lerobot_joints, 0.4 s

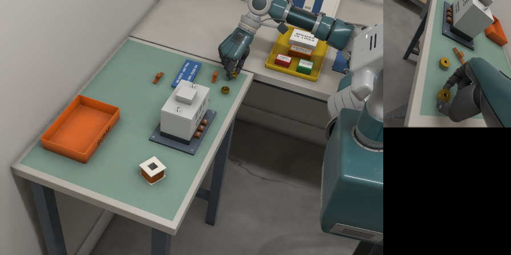R joints 129 104 -121 93 116 -84 -70, 366 -472 19, 0 0 -100, 48 88 0, 10, tips 15 28 124, 16 62 124, 7 45 63, -10 43 55, -22 42 51. Torso joints 527. Base. Camera 294 740 977, 11 -70 -71, -97 -22 7
{"j1.pos": 128.7, "j2.pos": 103.7, "j3.pos": -121.2, "j4.pos": 93.2, "j5.pos": 116.3, "j6.pos": -83.7, "j7.pos": -69.9, "grip.pos": 10, "thumb_x.pos": 15.4, "thumb_y.pos": 28.4, "thumb_z.pos": 123.7, "index_x.pos": 15.6, "index_y.pos": 62.1, "index_z.pos": 124.1, "middle_x.pos": 6.5, "middle_y.pos": 44.5, "middle_z.pos": 62.6, "ring_x.pos": -9.9, "ring_y.pos": 43.4, "ring_z.pos": 55.4, "little_x.pos": -22.0, "little_y.pos": 42.2, "little_z.pos": 50.6, "t1.pos": 527.5, "forward.pos": 0.0, "left.pos": 0.0, "turn_left.pos": 0.0}

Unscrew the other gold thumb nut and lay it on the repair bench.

{"j1.pos": 128.4, "j2.pos": 104.2, "j3.pos": -121.3, "j4.pos": 93.7, "j5.pos": 115.8, "j6.pos": -82.9, "j7.pos": -69.6, "grip.pos": 0, "thumb_x.pos": 16.4, "thumb_y.pos": 43.4, "thumb_z.pos": 119.7, "index_x.pos": 17.6, "index_y.pos": 50.1, "index_z.pos": 121.1, "middle_x.pos": 6.5, "middle_y.pos": 44.6, "middle_z.pos": 62.7, "ring_x.pos": -10.0, "ring_y.pos": 43.7, "ring_z.pos": 55.3, "little_x.pos": -21.3, "little_y.pos": 41.4, "little_z.pos": 51.4, "t1.pos": 527.5, "forward.pos": 0.0, "left.pos": 0.0, "turn_left.pos": 0.0}
